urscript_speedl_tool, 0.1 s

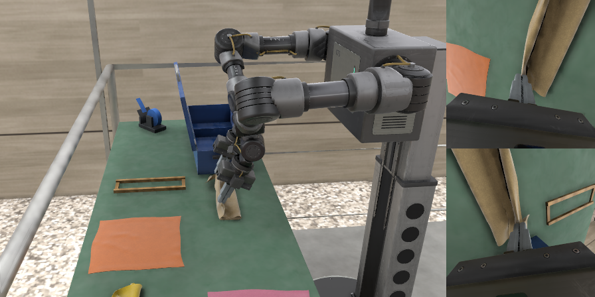R -15 720 1400, -42 91 3, -90 -42 -12, 1. L -2 727 1220, -43 90 6, 90 42 12, 1. Base. Camera 786, 0 41 91, 100 0 0

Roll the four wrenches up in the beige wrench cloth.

speedl(in_tool([-0.004, -0.046, -0.010, -0.29, 0.04, 0.01]), a=5) # right
rq_move(255) # right
speedl(in_tool([-0.003, 0.042, -0.015, 0.24, 0.10, -0.02]), a=5) # left
rq_move(255) # left
set_base([0.000, 0.000, 0.00])
